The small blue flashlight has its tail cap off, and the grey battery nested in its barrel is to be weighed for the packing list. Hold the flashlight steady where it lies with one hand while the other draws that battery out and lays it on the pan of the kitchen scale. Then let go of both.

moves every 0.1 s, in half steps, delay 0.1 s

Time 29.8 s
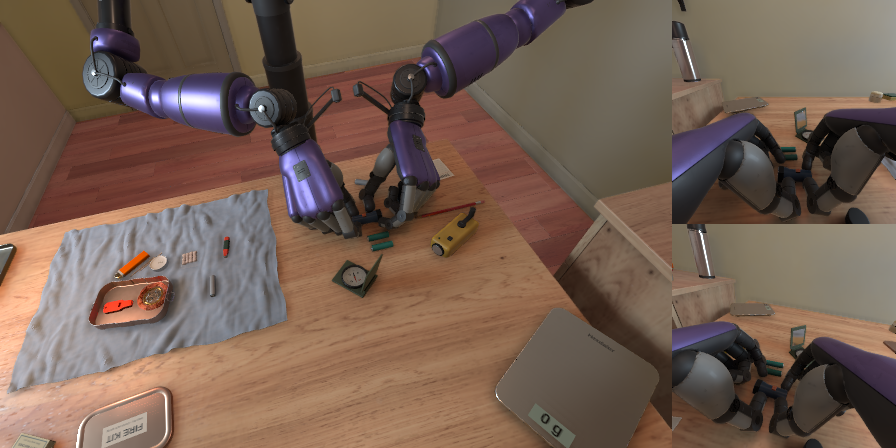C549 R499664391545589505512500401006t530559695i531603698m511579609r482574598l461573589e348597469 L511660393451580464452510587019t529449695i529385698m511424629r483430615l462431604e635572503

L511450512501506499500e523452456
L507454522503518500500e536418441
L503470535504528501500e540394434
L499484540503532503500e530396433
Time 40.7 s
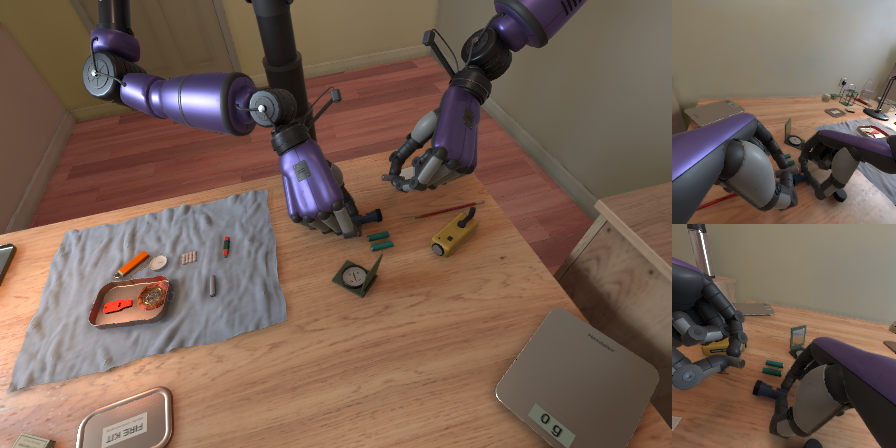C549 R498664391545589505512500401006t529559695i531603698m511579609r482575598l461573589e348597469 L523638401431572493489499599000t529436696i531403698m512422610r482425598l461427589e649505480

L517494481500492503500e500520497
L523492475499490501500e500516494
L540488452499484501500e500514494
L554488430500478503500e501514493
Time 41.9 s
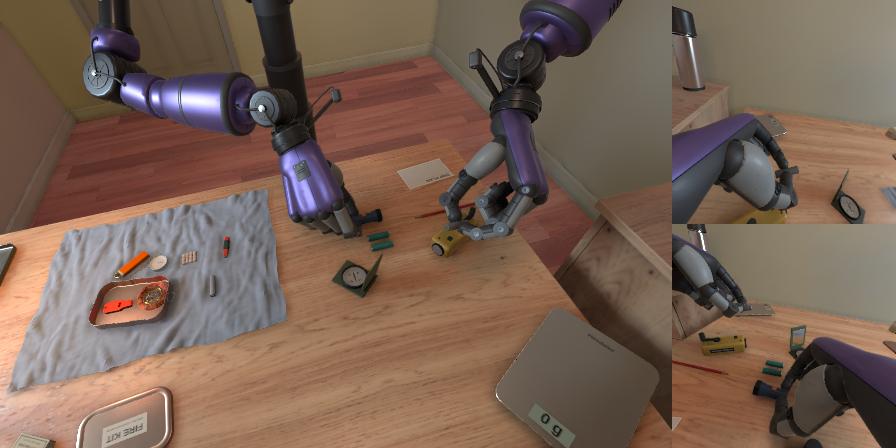C549 R499664391545589505511500401006t529559695i531603698m511579609r482575598l461573589e348597469 L552634356438571466449497586000t529436696i531403698m512422610r482425598l461427589e648508478

L555502417500476494500
L553504416500474494500
L553504416500474492500
L552506418500476492500
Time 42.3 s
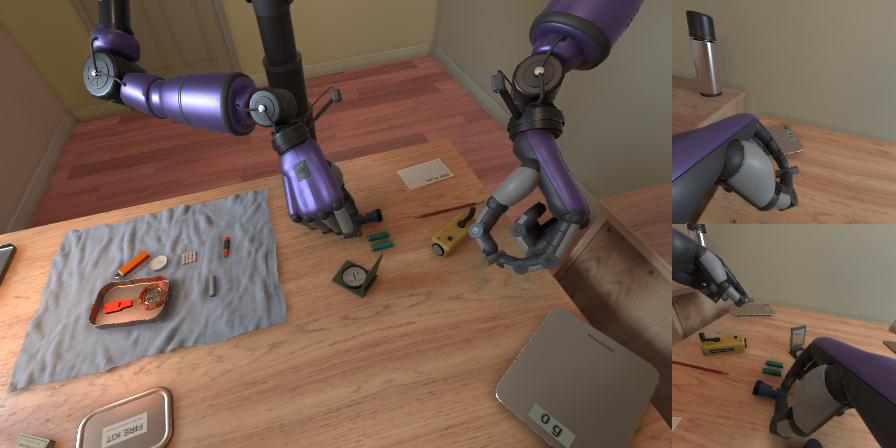C549 R499664391545589505511500401006t529559695i531603698m511579609r482575598l461573589e348597469 L565635336446572456435497576000t529436696i531403698m512422610r482425598l461427589e646513470

L552508418501476493500
Rt502506498i501494498 L553512416502476491500
L552516415504478490500
L548524419506480490500
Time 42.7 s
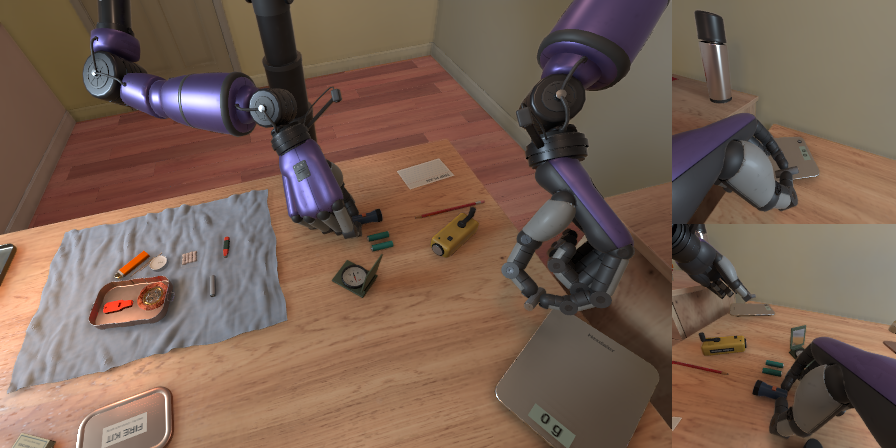C549 R499664391545589505511500401006t529559695i531603698m511579609r482575598l461573589e348597469 L577638317456575450423497564000t529436696i531403698m512422610r482425598l461427589e642518459

L541540424510484485500
L533554433513488482500
L521562449515492484500e441544404
L512560468513496485500
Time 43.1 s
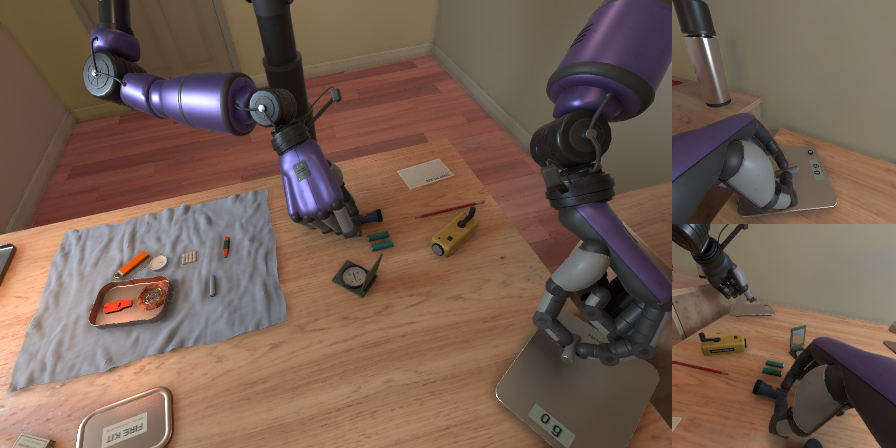C549 R498664391545589505511500401006t530559695i531603698m511579609r482575598l461573589e348597469 L587649300466582455418497557000t529436696i531403698m512422610r482425598l461427589e634525445

L506544484506498487500
L504532496504498490500
L501522501
L499514501
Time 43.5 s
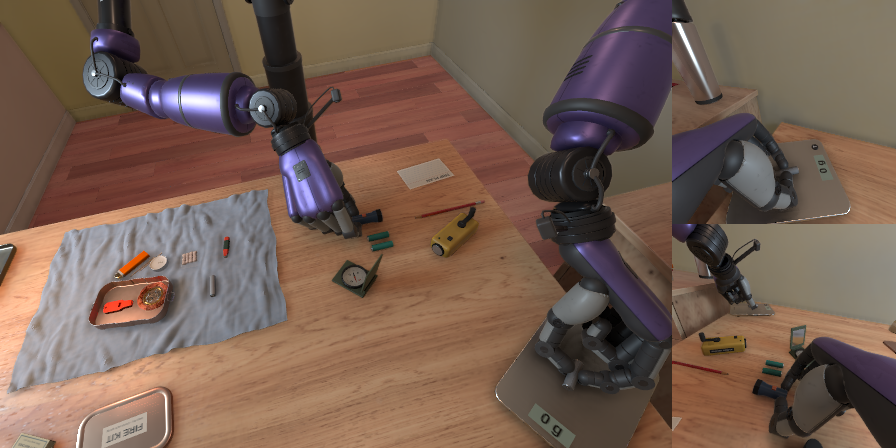C549 R499664391545589505511500401006t530559695i531603698m511579609r482575598l461573589e348597469 L589658297471587460417499556000t529436696i531403698m512422610r482425598l461427589e630529439

L499508504
L499504504501500499500
L499502504501500499500
L500502503
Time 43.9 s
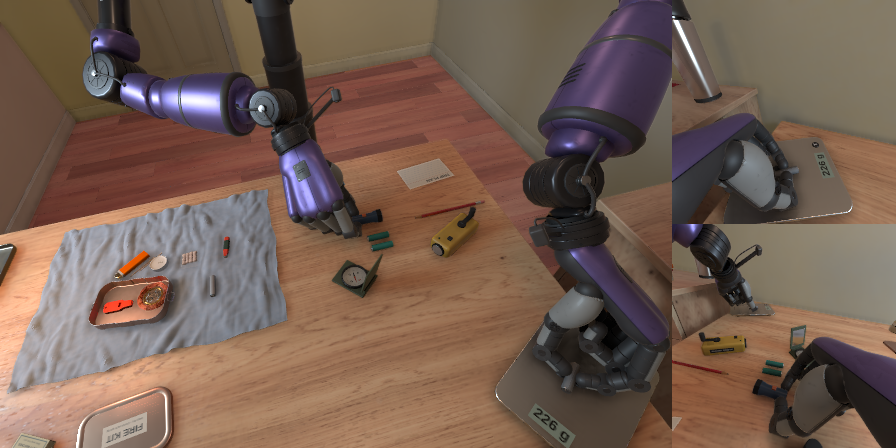C549 R498664392545589505512500401006t530559695i531603698m511579609r482575598l461573589e348597469 L588660297472587460417500556000t529436696i531403698m512422610r482425598l461427589e629529438

hold
hold
Rt501504499i501495498 Lt500496498i501504498m500500499
Rt500501500i500499500 Lt500499500i500501500m500500499
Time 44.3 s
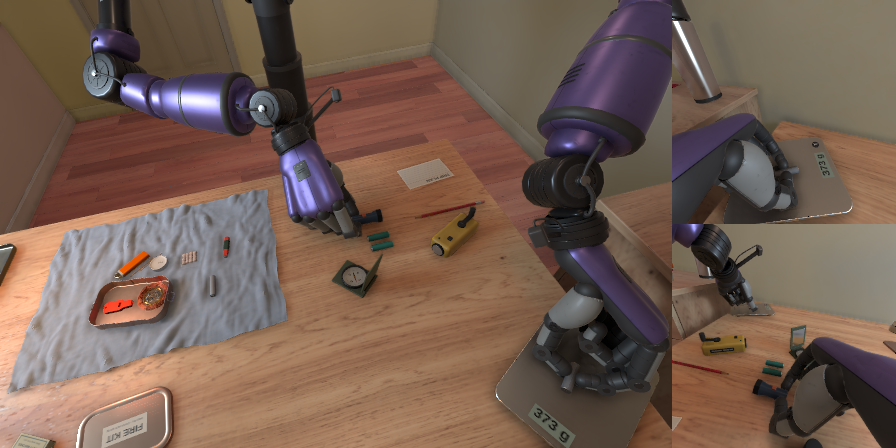C549 R499664392545589505512500401006t530559695i531603698m511579609r482575598l461573589e348597469 L588660297473587460417500556000t529436696i531403698m512422610r482425598l461427589e629529438

Rt500499500i500501500l500500501 Lt500501500i500499500m500500501l500500501
Rt500498500i500502500l500500501 Lt500502500i500498500m500500501l500500501
Rt500497500i500503500l501500500 Lt500504500i500497500l501500500
Rt500495500i499505499m500500501r500499501l501500500 Lt500505500i499495500m500500501r500500501l501500500
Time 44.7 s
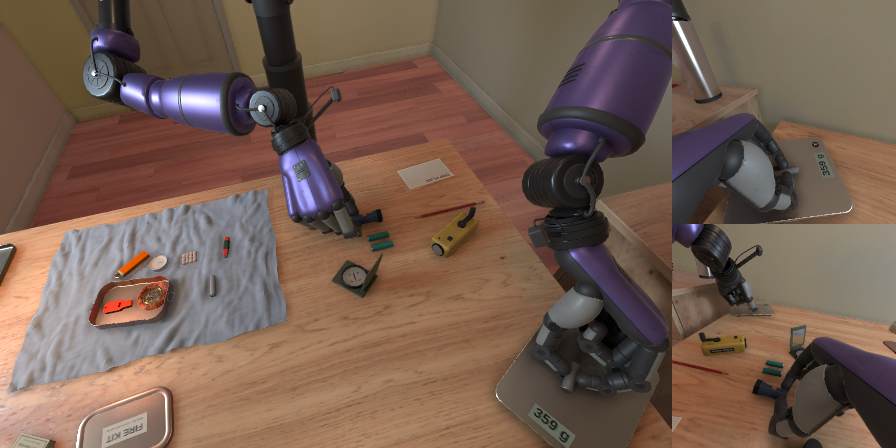C549 R498664392545589505512500401009t530557695i530605698m511579609r482575598l460573589e348597469 L588660297473587460417500556000t530438696i531401698m512422611r482425598l460427590e629529438

Rt500491500i499509499m500498509r500499503l501499503 Lt500510500i498489500m500502509r500503508l501501503
Rt500494500m500496513r500496511l502496509 Lt500510501i498488500m499501510r500502506l502503509
Ri499505500m500497513r500498508l501498506 Lt499508501i498489500m499500511r500503511l501502506
Rm499500511r500495508l501497509 Lt499505501i499493501m499500504r500502508l502504506
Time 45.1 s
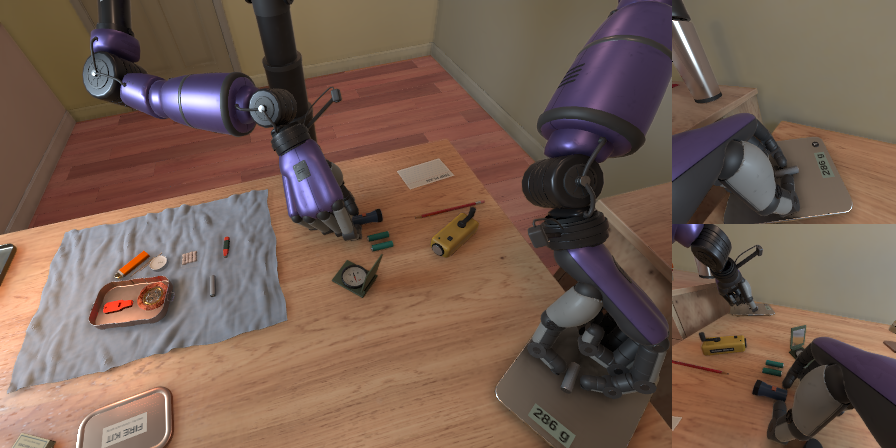C549 R499664392545589505512500401019t530549695i529614697m511575620r483572605l462570595e348597469 L588660297473587460417500556014t530447695i530391697m511423620r482427605l462430595e629529438

Rr500497506l501499507 Lt499507500i500499501m500501509r500502510l501502508
Rt499500500m500500504 Lt499497500i500503501
Rm500501502r500500503l501500503 Lt499504501i500501500m500500505r500500502l501499504
Ri500499500m500501502r500501503l501500502 Lt500499499i500503499m500500497r500499496l501499497
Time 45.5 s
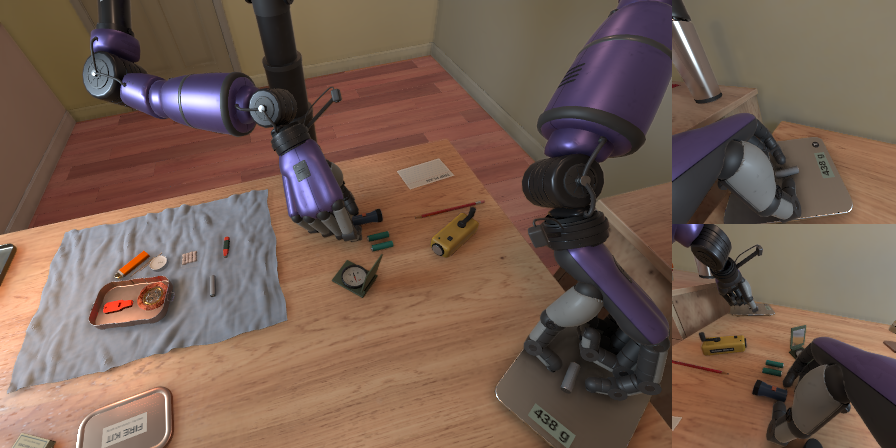C549 R499664392545589505512500401020t529549695i529615698m511575628r483568612l462569603e348597469 L589660297473587460417500556017t529450696i530389698m511424629r483430616l463432604e629529438

Lt501495498i501508498m500501494r500500495l501499495
Rr500501502 Lm500500494r500500495l501499495
Lm500500494r500500495l501499496
Rr500501501 Lt500497500m500500494r500499495l501499496
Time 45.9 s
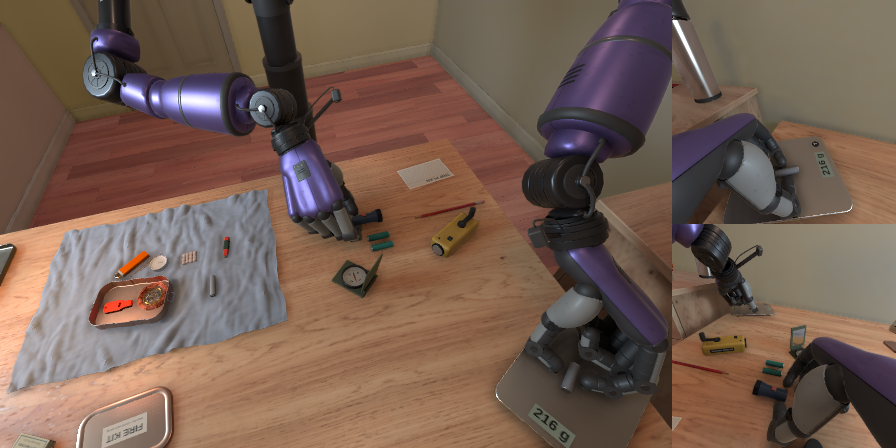C549 R499664391545589505512500401021t529549695i529615698m511576629r483569615l463569604e348597469 L588660297473587460417500556009t530445694i531396696m511424622r483430610l463431599e629530438

Lm500500495r500499495l501499496e485524487
Lt499500501i499494502m500500510r500500508l500501507e487530491
Lt499501502e485532490
Le485532490
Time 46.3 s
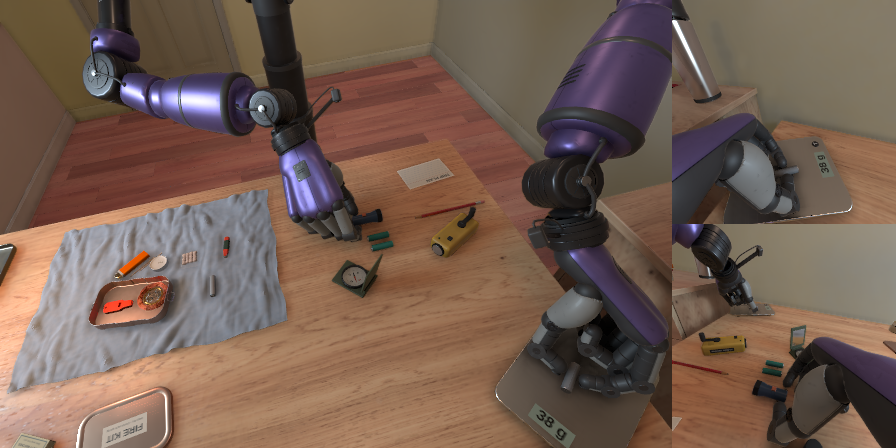C549 R499664391545589505512500401021t529549695i529615698m511576629r483570615l463569604e348597469 L588660297473588460417500556007t530443694i531395696m511425623r483430611l463431600e630532440

hold
L500502503i500499501e485532490
Li499499501e485538492
Lt500501500i499499501e485536492
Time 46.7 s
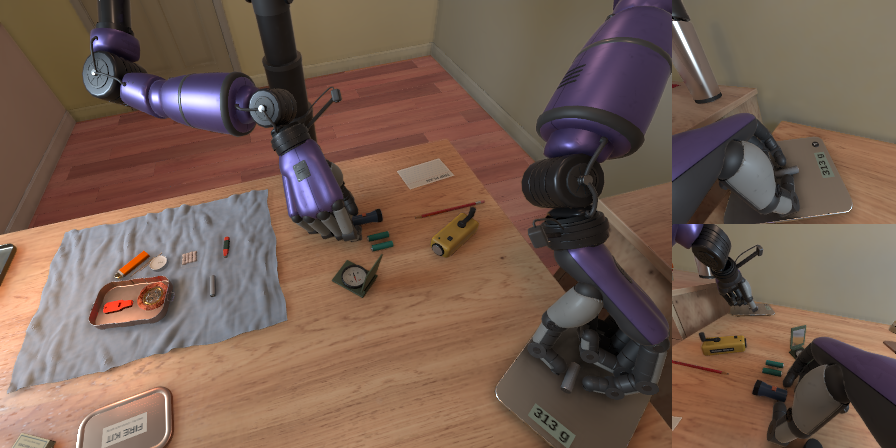C549 R498664391545589505512500401021t529549695i529615698m511576629r483570615l463569604e348597469 L588660297473588460417500556010t529444696i530392697m511424629r483429616l463431604e630535442

Le484534488
Le485536492
Le484538491
Li499499502e484536491
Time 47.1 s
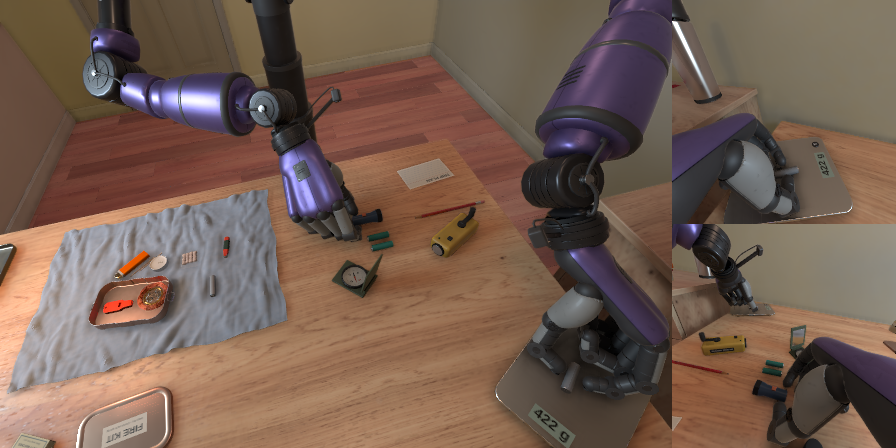C549 R498664392545589505511500401021t529549695i529615698m511576629r483570615l463569604e348597469 L588660297473588460417500556011t529445696i530392697m511424629r483429616l463431604e631539444

Le484538494
Le483540493
Le483540493
Le481542491
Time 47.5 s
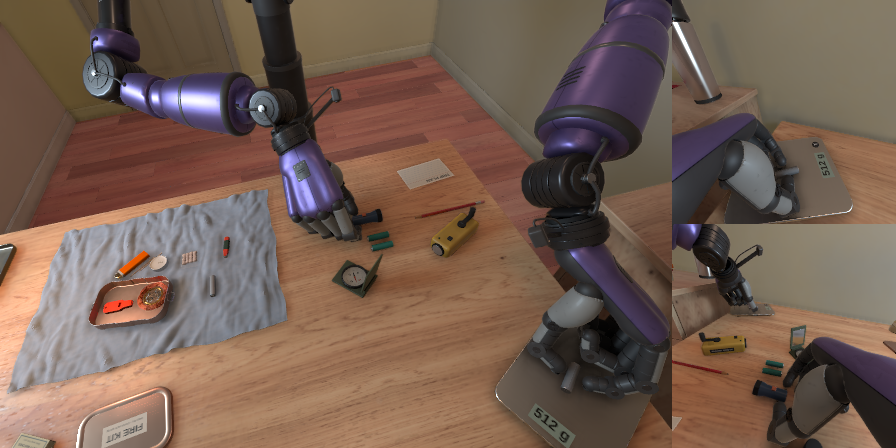C549 R498664392545589505512500401021t529549695i529615698m511576629r483570615l463569604e348597469 L588660297473588460417500556011t529445696i530392698m511424629r483429616l463431604e631542446

Le481544494
Le481544494
Le480546495
Le480548495
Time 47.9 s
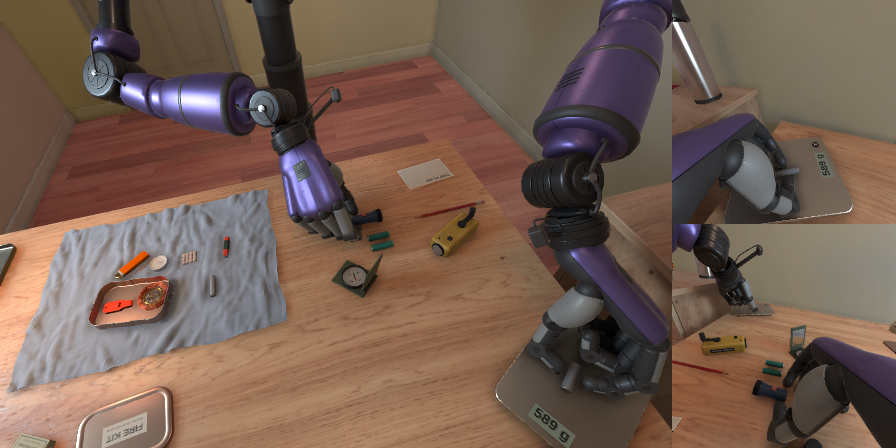C549 R498664392545589505512500401021t529549695i529615698m511576629r483570615l463569604e348597469 L588660297473588460417500556011t529445696i530392698m511424629r483429616l463431604e631547448

Li499498500e478548494
Le479550497
Le477552498
Le476552497
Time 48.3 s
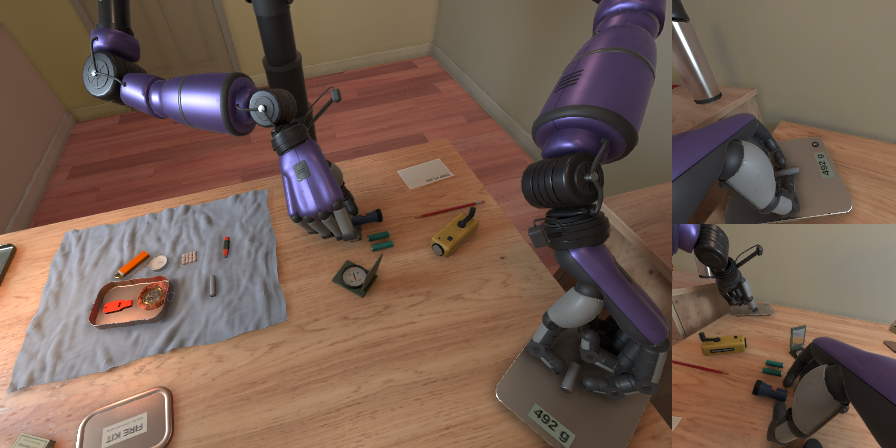C549 R498664391545589505511500401021t529549695i529615698m511576629r483570615l463569604e348597469 L588660297473588460417500556011t529445696i530391698m511424629r483429616l463431604e631552451

Le474554496
Le474556499
Le473556500
Le472558499
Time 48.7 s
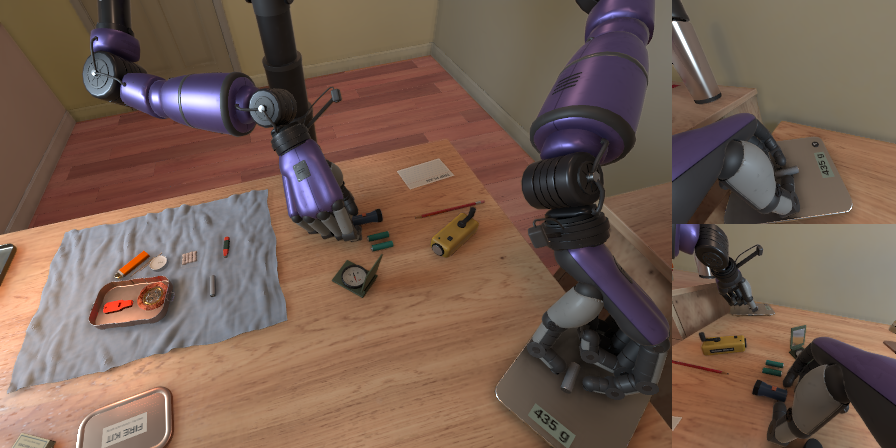C549 R499664392545589505512500401021t529549695i529615698m511576629r483570615l463569604e348597469 L588660297473588460417500556011t529445696i530391698m511424629r483429616l463431604e630557454

Li499498501e469560499
Le467560500
Li499498502e466562499
Le465562501
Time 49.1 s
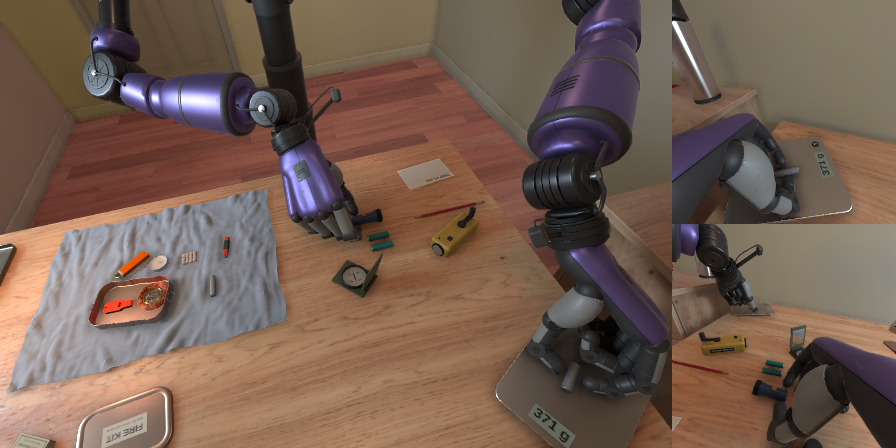C549 R499664391545589505512500401021t529549695i529615698m511576629r483570615l463569604e348597469 L588660297473588460417500556011t529445696i530391698m511424629r483429616l463431604e628565457

Le463564499
Li499499501e459564498
Le457564497
Le454564497
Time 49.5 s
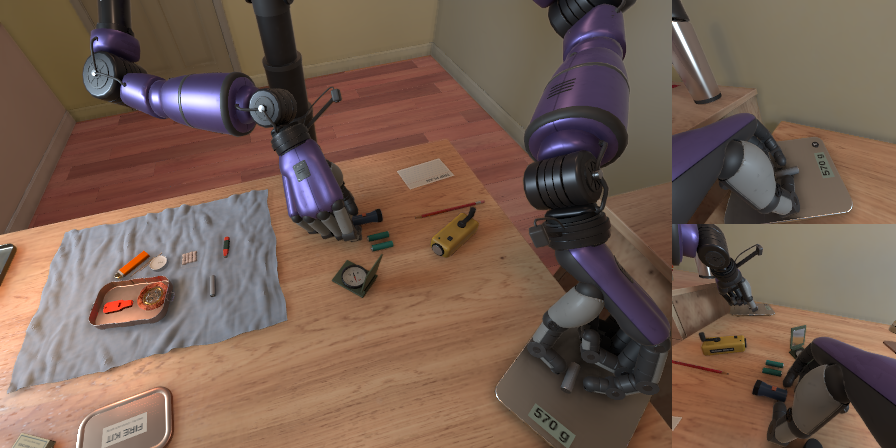C549 R498664392545589505511500401021t529549695i529615698m511576629r483570615l463569604e348597469 L588660297473588460417500556011t529445696i530391698m511424629r483429616l463431604e624573461

Lt500499500e453566498
Le450564496
Li500499501e449562494
Le447562493
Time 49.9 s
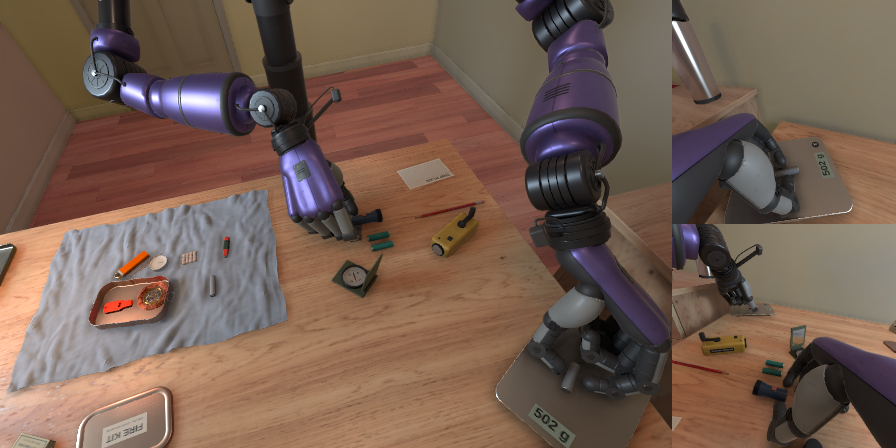C549 R499664391545589505512500401021t529549695i529615698m511576629r483570615l463569604e348597469 L589660297473588460417500556011t529444696i530391698m511424629r483429616l463431604e619582465

Le446560492
L497504503i499499500e443558492
Le440558489
Le438556488
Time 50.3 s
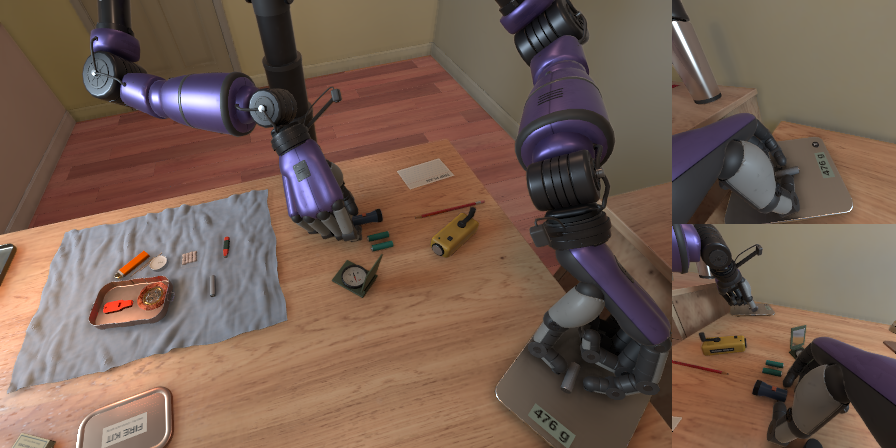C549 R498664391545589505511500401021t529549695i529615698m511576629r483570615l463569604e348597469 L589660297473588460417500556010t529444696i530391698m511424629r483429616l463431604e612592468

Le438554485
Le437550484
R500498503 L497502503e447540482
R501494501 L497498503i500500501e463522478
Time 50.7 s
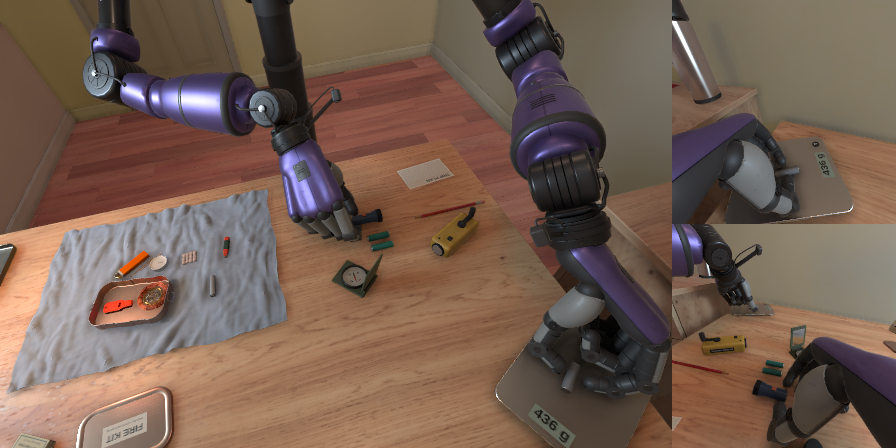C549 R499664392545589505512500401021t529549695i529615698m511576629r483570615l463569604e348597469 L589660297473588460417500556010t529444696i530391698m511424629r483429616l463431604e605600469

R500490503 L497492503
R500482503 L499484501
R496474504500500497500 L499472507497500503500
R492464506500498494500 L499460516495500503500i500501499
